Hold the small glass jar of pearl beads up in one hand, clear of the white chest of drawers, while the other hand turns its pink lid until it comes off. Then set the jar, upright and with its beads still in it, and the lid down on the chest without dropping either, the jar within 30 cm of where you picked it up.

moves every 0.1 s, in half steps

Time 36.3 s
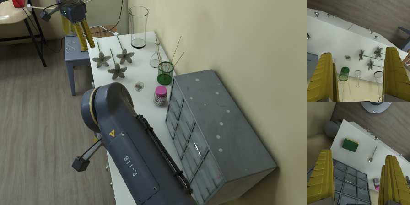C552 R481648313500600500431500572110e521595237 L432638432500600500431500572110e348596420

R500500500500500500488
R495500502500500504500 L500500500500504500500
R488502506498502513500 L500500500500512500500
R478504509497504525500 L500500500500522500500
R466504515497506539500 L500500500500534500500
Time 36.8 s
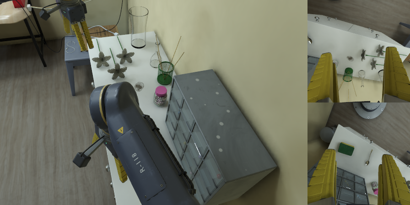C552 R477648315486599499433492574098e521598237 L432638432500600500441500581110e348597420

R457502521499510548500 L500500500500546500500
R452498526498514555500 L500500500500558500500
R451492530499518557500 L500502500500566500500e508528497
R453486533501520558500 L500502500500568500500e511532496
R457482535504522557500 L500500500500570500500e511528496
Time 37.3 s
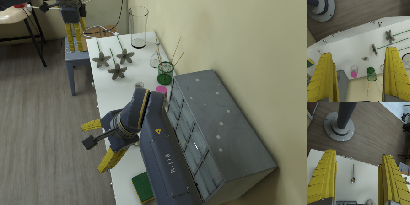C552 R465646323439579504458463583098e520611237 L432638432500600500496500600110e350603419

R461480539504526557500 L500500500500572500500e509520495
R466478544502528556500 L501500498500572500500e504508497
R470476550501530554500 L500500500502570501500e500496500
R476474555502534552500 L500500500502570501500e500498500
R484474561500536551500 L500500500500570500500e500500500
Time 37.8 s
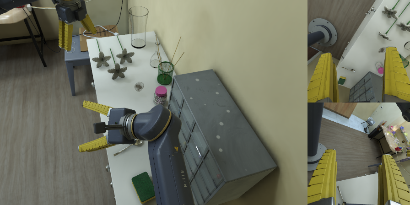C552 R457639336413540527505452587098e517628235 L432638432500600500560500580110e351605419

R493478570499540548500 L500500500500572500500e500500500
R500482580498542546500 L499500502500572500500e500498500
R509492588495546542500 L500500500500570500500e500502500
R518504602495550538500 L500500500500570500500e500500500
R528520609495554529500 L500500500500572500500e500496500
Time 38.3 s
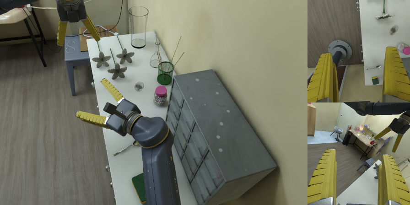C552 R459638361422508562557467575098e511644238 L432638432500600500597500524110e351606419

R536534615496556518500 L500498500500572500500
R543548614496558509500 L500500500500570500500e500502500
R551558611496558503500 L500502500500570500500e497498501
R549552588497552501500 L500500500500560500500e497494501
R536542559497540501500 L500500500500546500500e500498500
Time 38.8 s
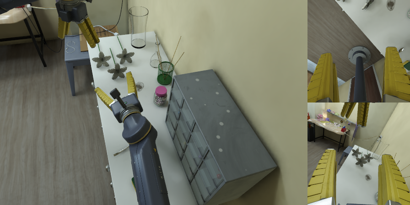C552 R471650387457507590586474543098e508649248 L432638432500600500594500466110e351605419

R529532542498532499500 L500500500500536500500
R529532538498528499500e533404547 L500500500500532500500
R538538540497532501500e520422556 L500500500500536500500e497500501
R548552547495542506500 L500500500500548500500e497494501
R557564553494552508500 L499500502500560500500e497496501
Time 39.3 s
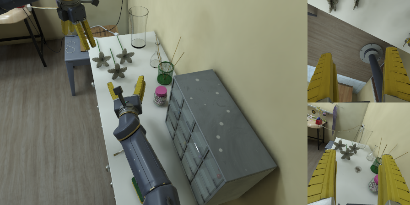C552 R482662400492508599597479510098e513632261 L432638432500600500570500429110e351605419

R558574550494556513500 L500500500498566499500e500504500
R556576540495558515500 L500500500500568500500e500502500
R552578529496560518500 L500500500500570500500e497498501
R545578521496560518500 L500498500500570500500e500498500
R539578512496560518500 L500500500500564500500e500504500
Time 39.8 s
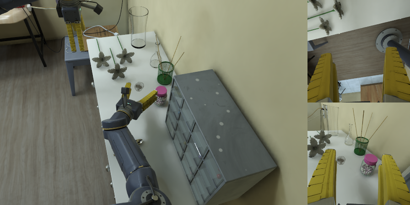C552 R496681409538514592592492463098e503645278 L432638432500600500518500402110e351605419

R533572505499558515500 L500502500500556500500e500500500
R524562500499552511500 L500500500500546500500e500502500
R517550497498542508500 L500498500500536500500
R511536496499530506500 L500500500500524500500
R504524495500520504500 L500500500500516500500
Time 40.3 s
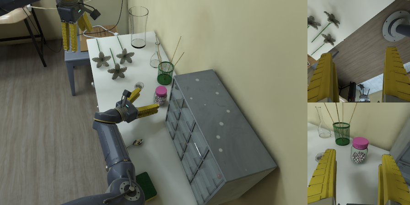C552 R503697408572520567568500427098e486662289 L432638432500600500477500403110e351607419

R501510498499510502500
hold
R499500502500502500500
hold
hold
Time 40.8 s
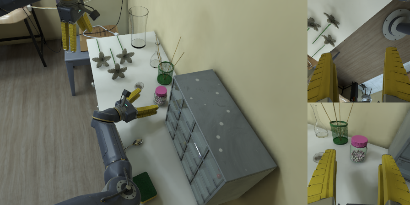C552 R503698409574521564566500425098e483664291 L432638432500600500475500403110e351607419

R507504503
R515510511
R524520520
R534528527
R540528532
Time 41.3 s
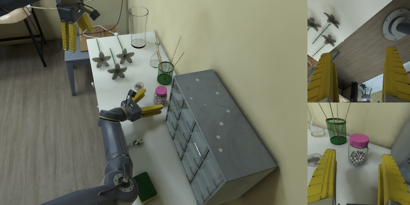C552 R509703414574521564566500425098e481663294 L432638432500600500475500403110e351607419

R543526536
R539522534
R535518530
R528510524
R522506519
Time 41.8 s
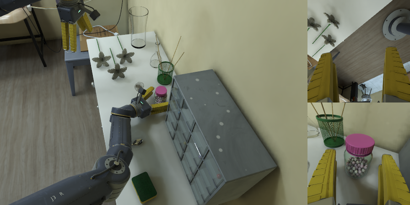C552 R519707422574520564566500425098e475659305 L432638432500600500475500403110e352607419

R514506513
R507504508
R505502504
hold
hold
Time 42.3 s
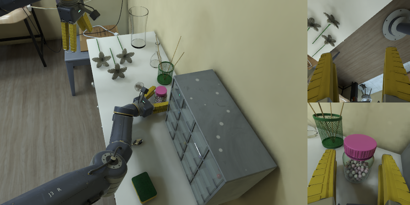C552 R520708423574521564566500425098e473659308 L432638432500600500475500403110e351607419

R498498499500500500460
R500500500500500500460
R500500500500500500460
R500500500
hold
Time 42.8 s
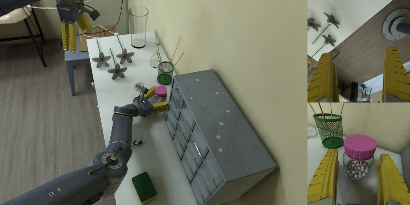C552 R520708423574521564566500425091e473659307 L432638432500600500475500403110e351607419

R500500500500500500460
R500500500500500500460
R500500500500500500460
R500500500500500500490
R500500500500500500490
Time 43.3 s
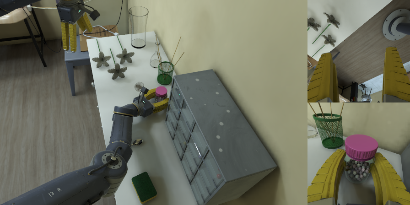C552 R520708423574521564566500425060e473659308 L432638432500600500475500403110e351607419

R500500500500500500490
hold
hold
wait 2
R500490500 L511500492500500500463
R498478499 L524500483
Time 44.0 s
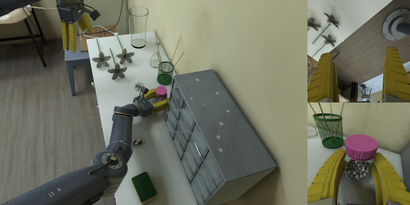C552 R520708423574521564566500425060e474658307 L433638431500600500475500403110e352607418

R497458496 L543500465
R491442496500498500500e539478479 L558500452
R471436486500496500500e544482468 L575500440
R448444473500496500500e540496457 L585500432
R429458462500494500500e529512454 L590500427
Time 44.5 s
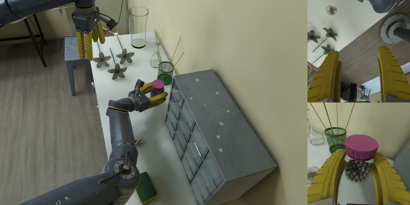C552 R514693420572521566567500426060e483655299 L450638417499600500475500403081e368605412

R416474458501494498500e516522457 L589500429
R411484455501494498500 L589508429
R412486456502494501500 L582520435
R414488457502494501500 L561546451
R418488459501494498500 L535568472
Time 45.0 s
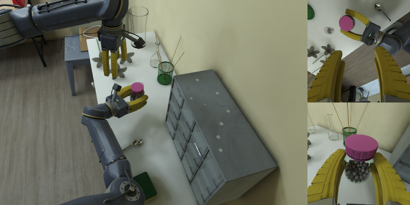C552 R490688408568521570572500430060e485663289 L472643400499600500475500403074e390607397

R428490466501494498500 L514570489
R442490473500496500500 L504560497
R460494481500498500500e494510493 L500542500
R477496489500498500500 L500526500
R489500495 L500512500
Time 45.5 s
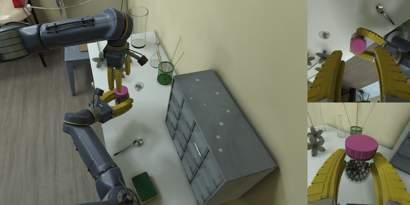C552 R477686401565521573574500433060e484667285 L474657398500600500475500403074e390617394

hold
hold
hold
L500504500500504500500
L500508500500508500500
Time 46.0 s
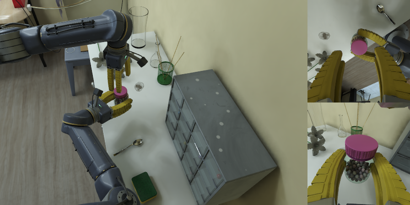C552 R476686401565521573575500433060e484667285 L474658398500600500473500404074e390618394

L500516500500516500500
L500524500500524500500
L500530500500530500500
L500534500500534500500
L500538500500530500500
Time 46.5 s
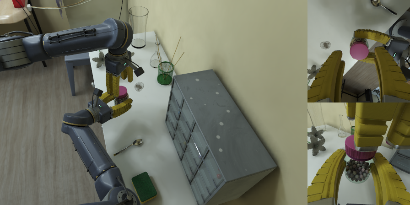C552 R476686401565521573575500433060e484667285 L474666398500600500449500414074e390624393

L500540500500524500500
L500534500500514500500
L499526502
L499518502
L500510500
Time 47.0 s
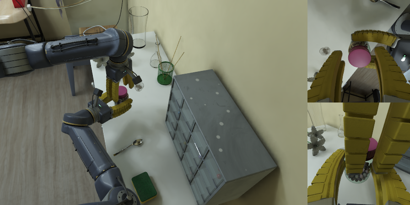C552 R476686401565521573575500433060e484667285 L474673399500600500442500419074e390630391

hold
hold
L500500500500500500460
L500500500500500500460
L500500500500500500460
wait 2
L500500500500500500460
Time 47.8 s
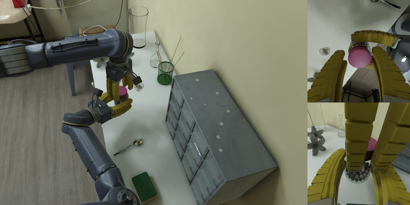C552 R476686401565521573575500433060e484667285 L474674398500600500442500419057e390631391

L500500500500500500460
R498498499 L499500502500500500460
L500502500500500500490
L500502500501500498490
L500502500501500498490
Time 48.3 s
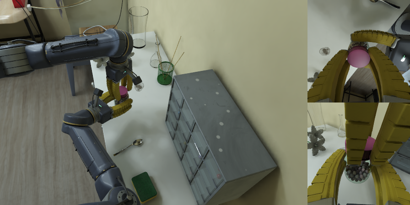C552 R476686401565521573575500433060e484667285 L474673398500600500442500419045e390631391

L499502502500500500500
hold
hold
hold
L502500501500484500500
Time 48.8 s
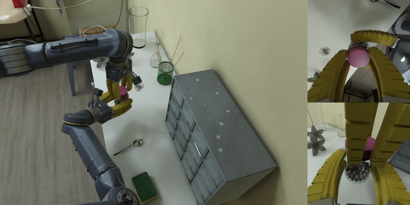C552 R476686401565521573575500433060e484667285 L474673398500600500443500418045e390631391

L502498501500466500500
L500498500501448498500
L500500500501432498500
L501500503500412500500
L502500501500398500500
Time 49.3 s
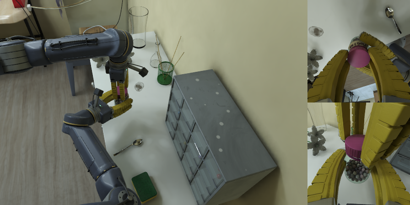C552 R476686401565521573575500434060e484667285 L474673398500600500501500400045e389628392

L500500500500394500500
L500500500500394500500
L502500501501394498500
L501500498501394498500
L501500498499392497500
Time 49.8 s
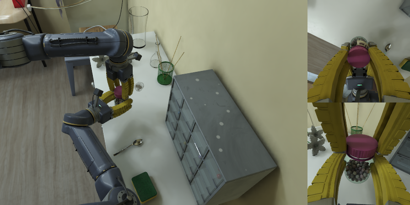C552 R476686401565521573575500433059e484667285 L474673399500600501586501448045e389623394

L501500498498394499500
L501502498500394500500
L503502499501394498500
L503500499501394498500
L501500498501394498500
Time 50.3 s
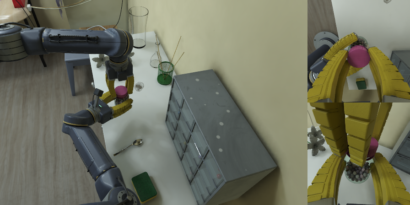C552 R476686401565521573575500433060e484667285 L474673399499600500589501545045e388618396

L503502499501394498500
L503502499501394498500
L503502499501394498500
L501500498501394498500
L502502501500394500500
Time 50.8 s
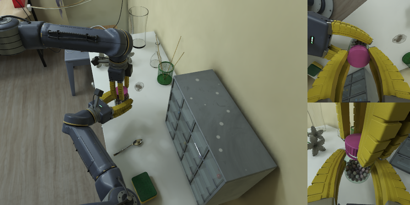C552 R476686401565521573575500433060e484667285 L474673398500600500519500598045e388612398

L502502501500394500500
L502502501503394499500
L500502500503394499500
L502502501500394500500
L502502501500394500500
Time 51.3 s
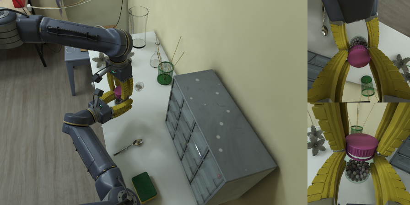C552 R476686401565522573575500433060e484667285 L474673398500600500420500560045e388606398

L502502501500392500500
L500502500500396500500
L500502500500410500500
L502502501500426500500
L502502501500444500500
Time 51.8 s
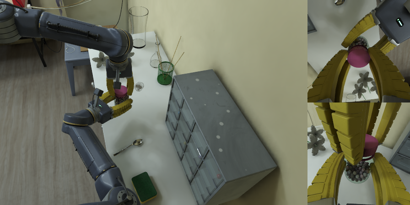C552 R476686401565522573575500433059e484667285 L474673398500600500402500480045e389600398

L500500500500460500500
L500496500500478500500
L500494500
L502490501
L502490501
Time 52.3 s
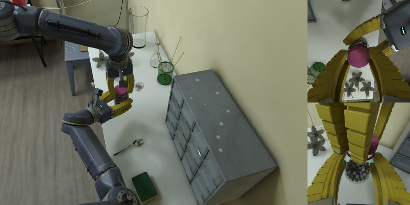C552 R476686401565521573575500433059e484667285 L474671399500600500406500466045e389598398

L503492499
L501494498
L500496500
hold
hold
L500492500
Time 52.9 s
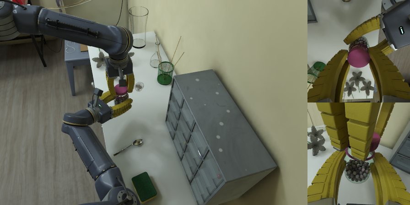C552 R476686401565521573575500433059e484667285 L474670398500600500406500467045e389597398

L499482502
L497470507500502500500
R502500501 L489466519500504500500
R509502504 L471482546500510500500
R520504509500502500500 L454504573500516500500
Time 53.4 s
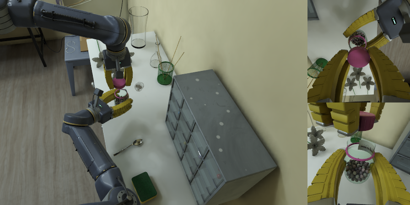C552 R477686401565521573574500433059e484667285 L471664404500600500404500471045e386593401

R537508520 L448520586500518500500
R553510528500504500500 L449528584500516500500
R568514534500506500500 L457552572500514500500
R574516540500506500500 L465572559500512500500
R580516540500506500500 L477588540502508501500
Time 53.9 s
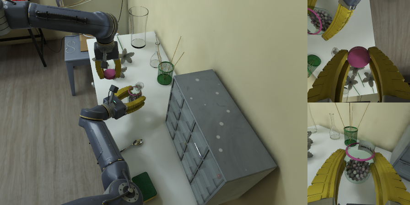C552 R492689409569520570571500430059e485663290 L458676425500600499401500485045e375603408

R579518538500506500500e502470532 L485596526503506499500
R579516540500506500500 L489600519
R579516540499506502500 L490596515500502500500
R573522537499506502500 L493586510500502500500
R564528533 L495578506503502499500
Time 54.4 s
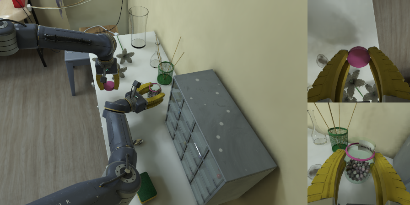C552 R514695420573520566567500426059e482656300 L455702430499600499401499488045e376620405

R543536522500502500500 L497566505
R522544510 L500552500
R507544503 L501534498
R500538500 L500522500
R498528499 L502510501
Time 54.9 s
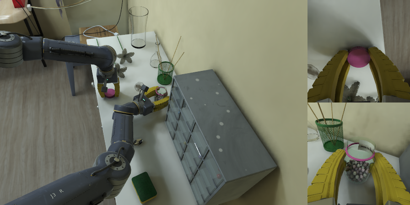C552 R521705423573520565566500425059e475658306 L455715431500600500401500489045e378629401

R498518499 L500506500
R500508500
R502504501
hold
R500502500
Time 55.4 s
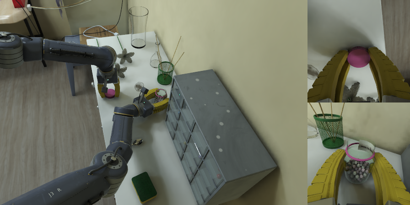C552 R520708423573520565566500425059e473658307 L455715431500600501401500489045e378629401

hold
hold
R500502500499502502532 L500506500500500500528
hold
R500502500498500499500
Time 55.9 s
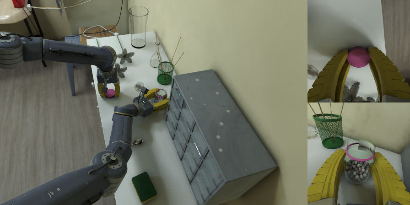C552 R520708423574521564566500425065e473658308 L455715431500600501401500489048e378629401

hold
R500500500 L498504499
hold
hold
hold
R496498498 L498500499
